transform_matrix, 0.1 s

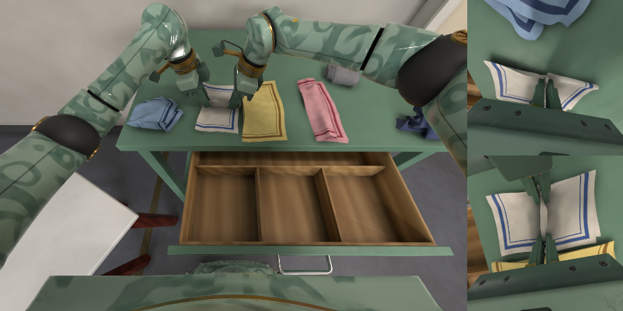R 618 4 797, 0 34 -94, 100 1 0, 5. L 627 84 796, 0 -28 -96, 100 0 0, 5. Base. Head 0 60. Camera 211 0 1187, 50 0 -87, 0 -100 0
right matrix: -0.005 1.000 -0.003 0.618 0.939 0.005 0.345 0.004 0.345 -0.002 -0.939 0.797; gripper: 0.005
left matrix: 0.001 1.000 -0.001 0.627 0.960 -0.001 -0.280 0.084 -0.280 0.000 -0.960 0.796; gripper: 0.005
base: 0.000 0.000 0.000
head: 0.001 1.047

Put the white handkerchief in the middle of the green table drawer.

right matrix: -0.003 1.000 -0.008 0.618 0.940 0.005 0.341 0.003 0.341 -0.007 -0.940 0.798; gripper: 0.007
left matrix: -0.002 1.000 -0.004 0.628 0.961 0.001 -0.276 0.085 -0.276 -0.004 -0.961 0.797; gripper: 0.006
